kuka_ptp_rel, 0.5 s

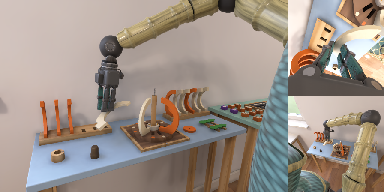R joints 124 18 52 98 -55 -57 146, 740 42 136, 2 12 -99, -100 -7 -3, 22. Torso joints 510. Camera 106 321 348, 78 -58 -24, -59 -81 3

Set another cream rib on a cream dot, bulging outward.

PTP_REL {A1 7.02, A2 -12.99, A3 -13.44, A4 -3.76, A5 -4.38, A6 -22.05, A7 8.96}
GRIP(0.4)
